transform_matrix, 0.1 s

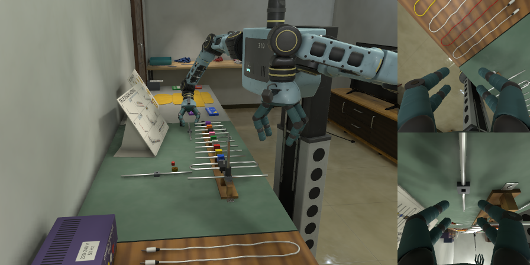R 188 -549 57, 19 62 -76, -96 30 0, 49, tips 18 -33 131, 19 32 131, -19 33 131, -19 -33 131. L 294 408 314, -2 1 -100, 56 -83 -2, 50, tips 19 33 131, 19 -33 131, -19 -33 131, -19 33 131. Base. Camera 734 1026 579, -34 -88 -33, -93 36 -1
right matrix: -0.227 -0.955 0.189 0.188 -0.726 0.296 0.621 -0.549 -0.650 0.004 -0.760 0.057; gripper: 0.049; thumb: 0.018 -0.033 0.131; index: 0.019 0.032 0.131; middle: -0.019 0.033 0.131; ring: -0.019 -0.033 0.131
left matrix: 0.828 0.561 -0.017 0.294 0.561 -0.828 0.008 0.408 -0.010 -0.016 -1.000 0.314; gripper: 0.050; thumb: 0.019 0.033 0.131; index: 0.019 -0.033 0.131; middle: -0.019 -0.033 0.131; ring: -0.019 0.033 0.131
base: 0.000 0.000 0.000

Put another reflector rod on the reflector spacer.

right matrix: -0.225 -0.955 0.191 0.188 -0.728 0.295 0.618 -0.549 -0.647 0.000 -0.762 0.045; gripper: 0.034; thumb: 0.018 -0.024 0.131; index: 0.019 0.023 0.131; middle: -0.019 0.023 0.131; ring: -0.019 -0.023 0.131
left matrix: 0.828 0.561 -0.017 0.294 0.561 -0.828 0.007 0.407 -0.010 -0.015 -1.000 0.314; thumb: 0.019 0.034 0.131; middle: -0.019 -0.032 0.131; ring: -0.019 0.032 0.131
